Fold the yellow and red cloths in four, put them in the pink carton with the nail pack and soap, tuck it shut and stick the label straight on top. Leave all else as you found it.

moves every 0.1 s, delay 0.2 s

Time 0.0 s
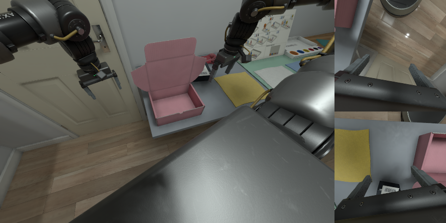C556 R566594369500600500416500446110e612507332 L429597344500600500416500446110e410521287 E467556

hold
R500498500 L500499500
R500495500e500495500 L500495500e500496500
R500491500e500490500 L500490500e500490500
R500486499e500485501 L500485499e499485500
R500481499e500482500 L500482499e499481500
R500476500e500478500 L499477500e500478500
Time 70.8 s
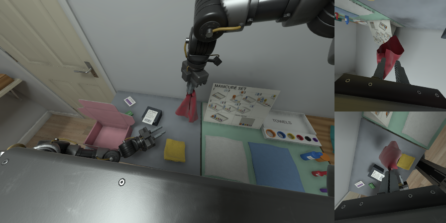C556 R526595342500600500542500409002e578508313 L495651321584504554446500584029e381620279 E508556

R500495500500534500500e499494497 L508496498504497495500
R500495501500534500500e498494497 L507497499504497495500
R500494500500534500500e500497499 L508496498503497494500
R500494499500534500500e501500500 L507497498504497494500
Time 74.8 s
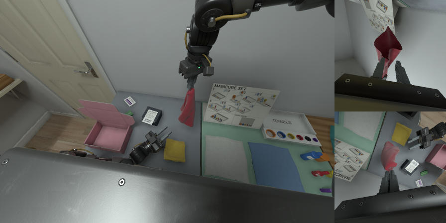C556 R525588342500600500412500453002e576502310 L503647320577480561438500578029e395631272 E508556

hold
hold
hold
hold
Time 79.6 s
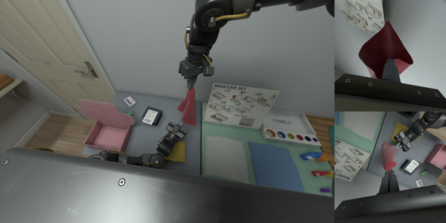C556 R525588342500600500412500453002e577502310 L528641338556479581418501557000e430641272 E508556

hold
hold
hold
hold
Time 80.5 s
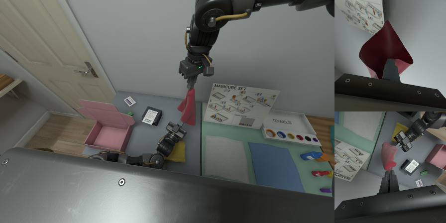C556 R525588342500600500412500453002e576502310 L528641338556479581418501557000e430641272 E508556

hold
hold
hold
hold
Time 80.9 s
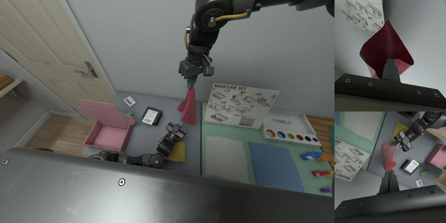C556 R525588342500600500412500453002e576502310 L528641338556479581418501557000e430641272 E508556

hold
hold
hold
L499508498500500500536
L497517496
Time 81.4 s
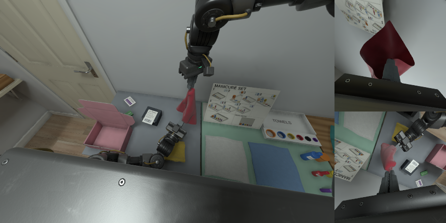C556 R525588342500600500412500453002e576502310 L528641338556479581418501557000e430641272 E508556

L496522494e502501494
L496519495
L498513497
hold
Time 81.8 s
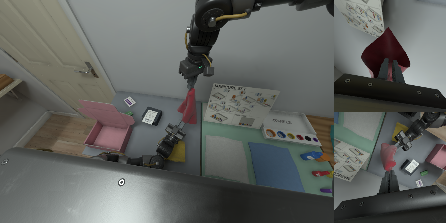C556 R525588342500600500412500453002e576502310 L527646337556479581418501557019e430641271 E508556

hold
hold
hold
hold
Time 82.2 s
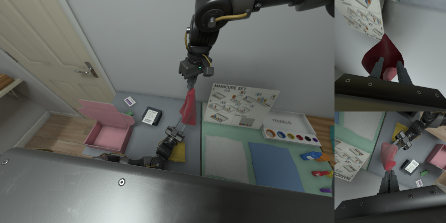C556 R525588342500600500412500453002e576502310 L526649336556479581418501557036e431641270 E508556

hold
hold
hold
hold
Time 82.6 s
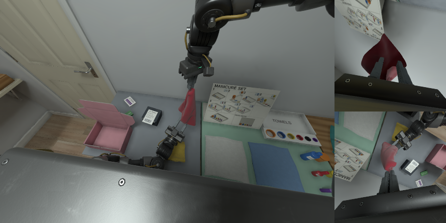C556 R525588342500600500412500453002e576502310 L526649336556479581418501557036e431641270 E508556

hold
hold
hold
hold
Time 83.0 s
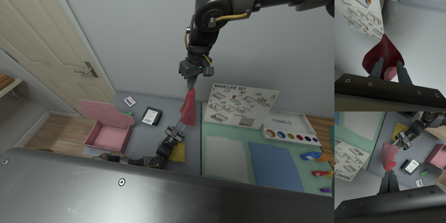C556 R525588342500600500412500453002e576502310 L526649336556479581418501557036e431641270 E508556

hold
hold
hold
hold
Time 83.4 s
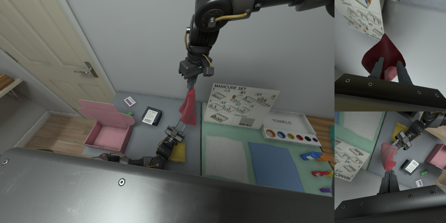C556 R525588342500600500412500453002e576502310 L526649336556479581418501557036e431641270 E508556

hold
hold
hold
hold
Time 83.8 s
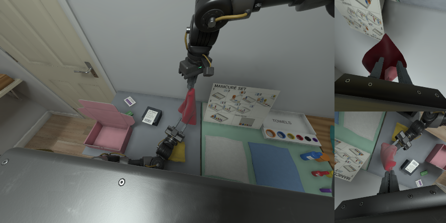C556 R525588342500600500412500453002e576502310 L526649336556479581418501557036e431641270 E508556

hold
hold
hold
L503497503501488501500
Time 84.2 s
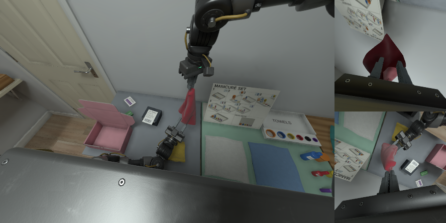C556 R525588342500600500412500453002e576502310 L526649336556479581418501557036e431641270 E508556

L506494505501479501500
L508489503500482500500
L504485502
L501483502
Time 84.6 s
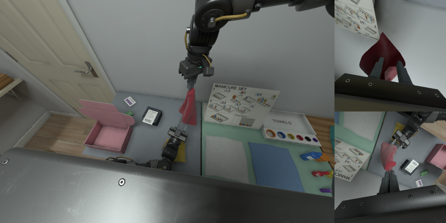C556 R525588342500600500412500453002e577502310 L528648337541479589409500542036e440642265 E508556

L499484502500499500464
L499489501
hold
hold
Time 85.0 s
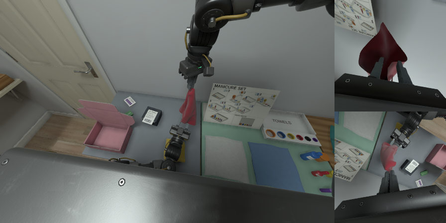C556 R525588342500600500412500453002e576502310 L528642338538479590408500538036e444642264 E508556

hold
hold
hold
hold
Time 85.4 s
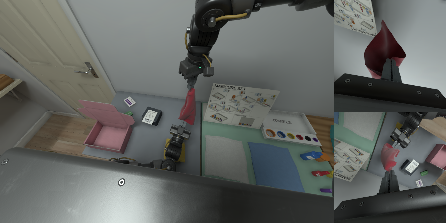C556 R525588342500600500412500453002e576502310 L528641338537479590408500538002e443642264 E508556

hold
hold
hold
hold
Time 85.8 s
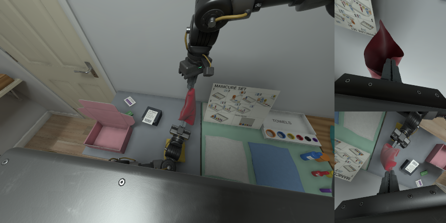C556 R525588342500600500412500453002e577502310 L528641338537479590408500538002e444642264 E508556

hold
hold
hold
R501502499500484500500 L498499499499502502500
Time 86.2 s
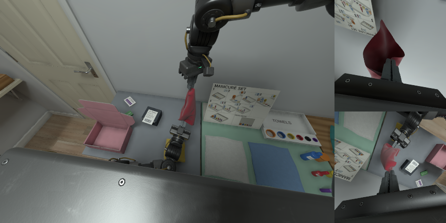C556 R525588342500600500412500453002e576502310 L528641338537479590408500538002e444642264 E508556

R502505498500468500500 L497498499498504504500
R502507497500460500500 L495497499497504506500
R501507496500459500500 L494497499497504506500
R502507496500459500500e500495497 L495496498497504505500e480498511
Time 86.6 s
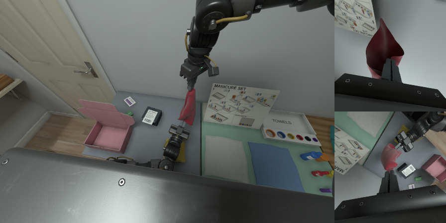C556 R526590341500600500428500430002e576501310 L527641338541482589409497541002e441642265 E508556

R504507495500459500500e500494496 L494496498497505506500
R505509494500461500500e503496497 L493495498495507509500
R507510492500464501500e506499498 L490494498493510513500
R508512490500469501500 L487493496489515519500
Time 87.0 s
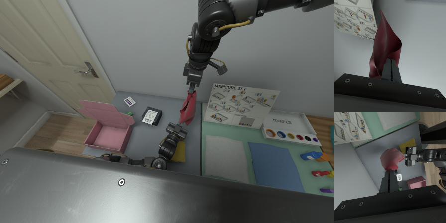C556 R527592340500600500477500403002e577500309 L525639337548490587412491547002e433642269 E508556

R510514488501472501500 L484492495487519524500
R512516486501474501500 L481490493485522527500
R513517486500476502500 L481489492485522527500
R511515488500481501500 L483490493488518523500
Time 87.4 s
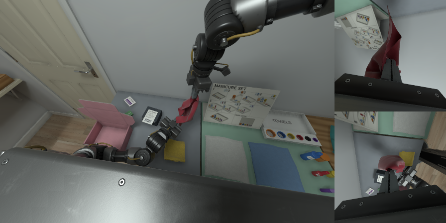C556 R531598336499600501521501402002e581500308 L520636336564518575429478567002e416636280 E508556

R508512491500485501500 L485493495490514519500
R506510492500488501500 L488495495491512515500
R506510492500489501500 L488495496491511514500
R506512491501489501500e505503501 L487496496491512516500e515400568
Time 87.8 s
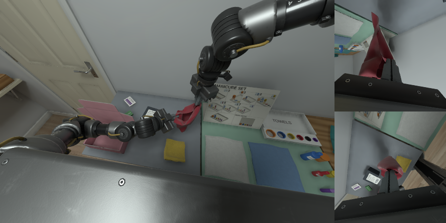C556 R534603331497600500545502411002e586502308 L514632333569548554453472584002e399614305 E508556

R506515491501490501500 L485496497490513519500e526398559
R507517490501490501500 L483495497489514521500
R507521488501488501500 L482493496487516524500
R508525486501486501500 L479490494485519528500
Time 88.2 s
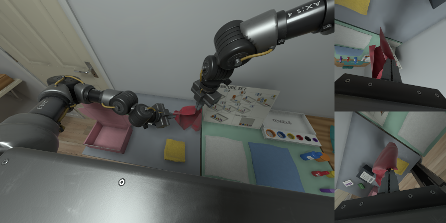C556 R537609328495600501557503418002e589504309 L508630331565567536474474593002e402580330 E508556

R507528485501485501500 L476487494483520530500
R507528485501485501500 L475485493483520530500
R506520490501489501500 L482487495487515522500
R503510495 L491493497493508512500
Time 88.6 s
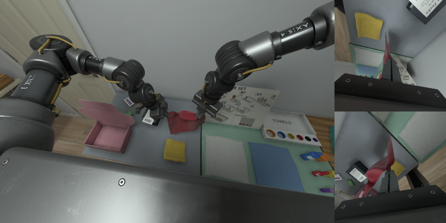C556 R539619322494600501572505431002e592511311 L500625329541591507506490599002e412550339 E508556

hold
hold
R499499500500499500500
hold
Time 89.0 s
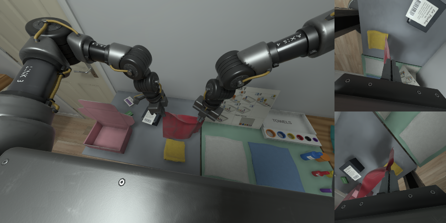C556 R540623320493600501576506436002e593515312 L496623328527596495517500598002e419540340 E508556

hold
hold
hold
hold
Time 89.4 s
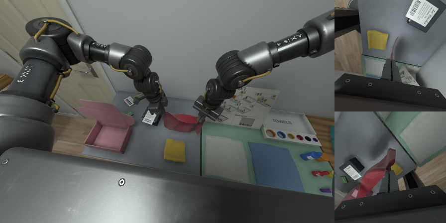C556 R541623320493600501577506436002e593515312 L496623328527596495517500599002e419540340 E508556

hold
hold
hold
hold
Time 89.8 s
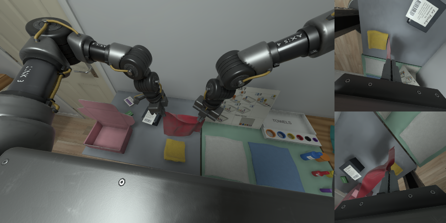C556 R541623320493600501577506436002e594515312 L496623328527596495517500599002e419540340 E508556

hold
hold
hold
hold
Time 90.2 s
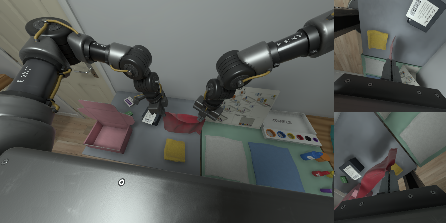C556 R541623320493600501577506436002e593515312 L496623328527596495517500599002e419540340 E508556

hold
hold
hold
hold
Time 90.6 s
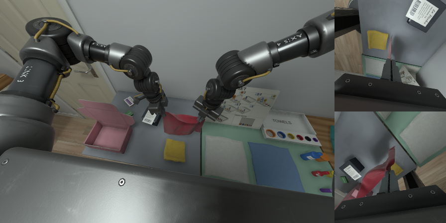C556 R541623320493600501577506436002e594515312 L496623328527596495517500599002e419540340 E508556

hold
hold
hold
hold
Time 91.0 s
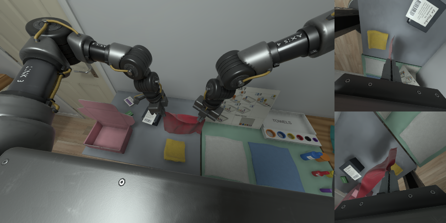C556 R541623320493600501577506436002e594515312 L496623328527596495517500599002e419540340 E508556

hold
hold
hold
hold
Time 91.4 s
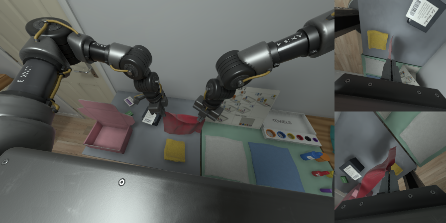C556 R541623320493600501577506436002e594515312 L496623328527596495517500599002e419540340 E508556

hold
hold
hold
hold
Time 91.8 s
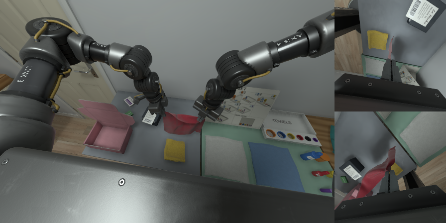C556 R541623320493600501577506436002e594515312 L496623328527596495517500599002e419540340 E508556

hold
hold
hold
hold
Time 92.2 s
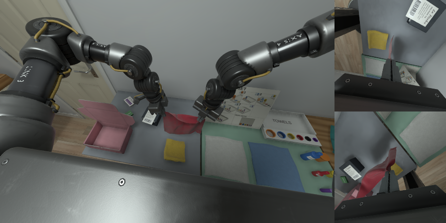C556 R541623320493600501577506436002e594515312 L496623328527596495517500599002e419540340 E508556

hold
hold
hold
hold
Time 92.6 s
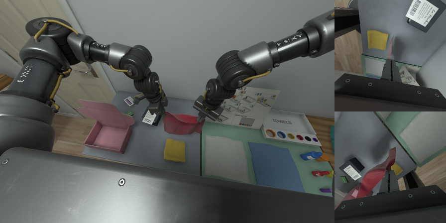C556 R541623320493600501577506436002e594515312 L496623328527596495517500599002e419540340 E508556

hold
hold
R498514498500500498500 L495513499501500504500
R497528498 L489527500501500507500
R498536505500498498500e492534514 L488535507501500508500
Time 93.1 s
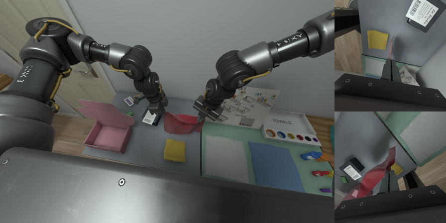C556 R541623320493600501577506436002e594515312 L496623328527596495517500599002e419540340 E508556

R500533515500496499500e499535511 L491534517501500507500
R502528523500494500500e501534508 L496529524501500505500
R504524526501492500500e506530505 L500524527501500503500
R505522528501491500500e504527504 L502521528501500502500
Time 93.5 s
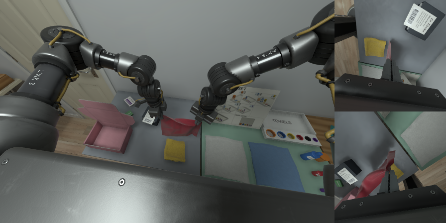C556 R540633322495600501578504438002e591526317 L493633330519598496517500599002e423546341 E508556

R505522529501491500500 L502522529
R504523529501492500500 L503523529
R504525529501492500500 L504525528
R505526528501491500500e495526503 L505525528e513512500
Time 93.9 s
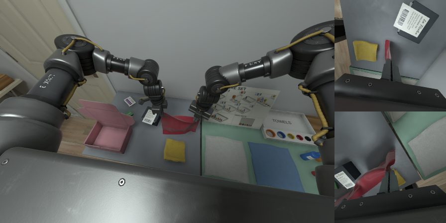C556 R541645334495600500585504448002e591537319 L492644342514599497517500599002e426552342 E508556

R506526528501491500500e495527503 L504526527
R505526526501492500500e492527503 L505526527
R505526526501493500500 L505527526
R504527526501493500500e487526502 L505527526
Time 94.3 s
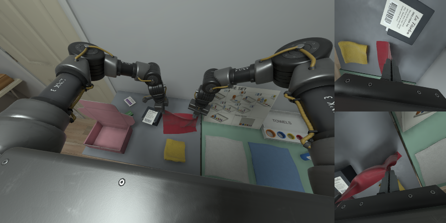C556 R544655345495600500591505458002e589547320 L494655353514599497517500599002e432558341 E508556

R504526525501493500500e487527501 L504526524
R503516515501495499500e491517500 L502515516
Re497509500 L501506506
hold
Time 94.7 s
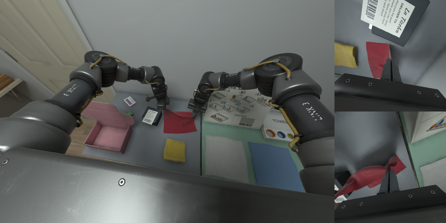C556 R545666355495600500594505468002e584557321 L496665364515599497517500599002e440565340 E508556

L500499498
hold
hold
R500501501
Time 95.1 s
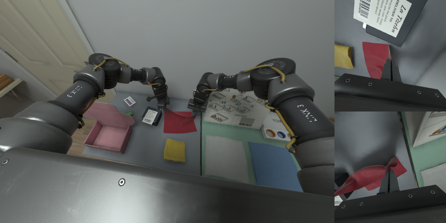C556 R546667357496600501595505470002e583559321 L496667365514599498517500599002e441566340 E508556

R500501501
R500501500
hold
hold
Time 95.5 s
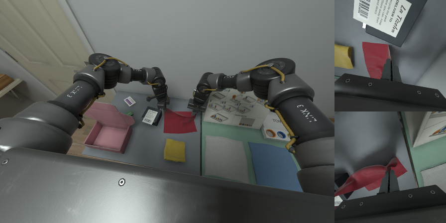C556 R546667357496600501595504469002e583560321 L496667365515599498517500599002e441566340 E508556

hold
R498505510498491500500 L497506495503491502500
R496510518496482500500e470514503 L494511489507483503500
R495513515494478500500e467521500 L493515484509483503500
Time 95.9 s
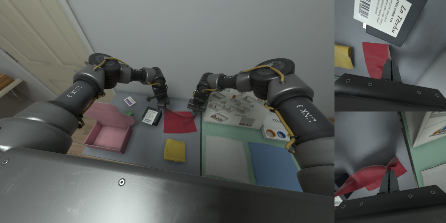C556 R546667357496600501595504469002e583560321 L496667365515599498517500599002e441566340 E508556

R497513504495480500500e476519499 L494514482509488503500
R499513490495482501500e490516498 L498514478509493503500
R503514480495484501500e499515498 L502514476510497503500
R504517476494485502500e501517497 L503517475510499503500
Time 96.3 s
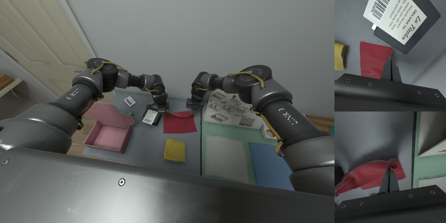C556 R545672362496600493600503495002e572567322 L494672360510599511497490599002e438571339 E508556

R503519477494486502500e498518497 L502519477510499504500
R501521481495487502500e496519496 L501521480509499503500
R500524483496488501500e492521495 L500524483508500503500
R501526484496490501500e490524493 L500526484506500502500
